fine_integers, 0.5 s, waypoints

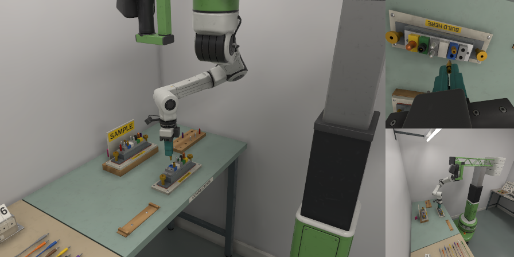R 557 -40 933, 0 0 -100, -37 93 0, 8. Base. Camera -170 939 1614, 48 -77 -43, -85 -53 -1
55708,-3986,93290,-5891,30839,-40,772,0,0,0

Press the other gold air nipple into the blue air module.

55456,-3511,91983,-5835,30876,-37,0,7,1,0
